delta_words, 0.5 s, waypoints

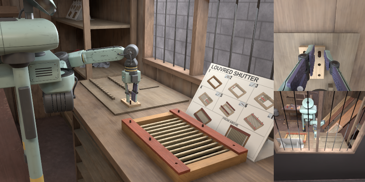R -27 478 1297, 0 100 0, -89 0 -46, 22. Base. Camera 541, 0 32 95, 100 -1 0

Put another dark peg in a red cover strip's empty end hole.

R left 1 down 7 tipaway 0 close 22 B500500500
